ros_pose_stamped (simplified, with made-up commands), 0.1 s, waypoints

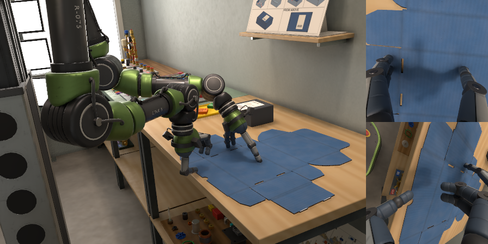R 365 -10 836, 46 32 -83, 68 47 56, 48, tips 0 -33 129, 12 32 130, -12 32 130. L 537 39 818, 29 7 -96, 16 -99 -2, 126, tips 0 75 145, 12 -74 147, -12 -76 146. Base. Camera 42 -903 1301, 28 90 -33, 94 -32 -9
right_pose: {position: {x: 0.3651, y: -0.0099, z: 0.8360}, orientation: {x: 0.443, y: 0.847, z: 0.260, w: 0.136}}
right_gripper: {position: 0.0481}
right_thumb: {thumb_x: 0.0000, thumb_y: -0.0332, thumb_z: 0.1293}
right_index: {index_x: 0.0115, index_y: 0.0320, index_z: 0.1304}
right_middle: {middle_x: -0.0115, middle_y: 0.0320, middle_z: 0.1304}
left_pose: {position: {x: 0.5373, y: 0.0388, z: 0.8176}, orientation: {x: -0.985, y: -0.080, z: -0.148, w: 0.023}}
left_gripper: {position: 0.1261}
left_thumb: {thumb_x: 0.0000, thumb_y: 0.0753, thumb_z: 0.1452}
left_index: {index_x: 0.0115, index_y: -0.0741, index_z: 0.1465}
left_middle: {middle_x: -0.0115, middle_y: -0.0760, middle_z: 0.1457}
base: {forward: 0.0000, left: 0.0000, turn_left: 0.000}

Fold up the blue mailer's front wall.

right_pose: {position: {x: 0.3667, y: -0.0084, z: 0.8228}, orientation: {x: 0.445, y: 0.846, z: 0.261, w: 0.135}}
right_gripper: {position: 0.0477}
right_thumb: {thumb_x: 0.0000, thumb_y: -0.0331, thumb_z: 0.1290}
right_index: {index_x: 0.0115, index_y: 0.0311, index_z: 0.1309}
right_middle: {middle_x: -0.0115, middle_y: 0.0311, middle_z: 0.1309}
left_pose: {position: {x: 0.5355, y: 0.0392, z: 0.8083}, orientation: {x: -0.986, y: -0.076, z: -0.148, w: 0.022}}
left_gripper: {position: 0.1181}
left_thumb: {thumb_x: 0.0000, thumb_y: 0.0748, thumb_z: 0.1458}
left_middle: {middle_x: -0.0115, middle_y: -0.0681, middle_z: 0.1494}
base: {forward: -0.0001, left: 0.0003, turn_left: 0.000}
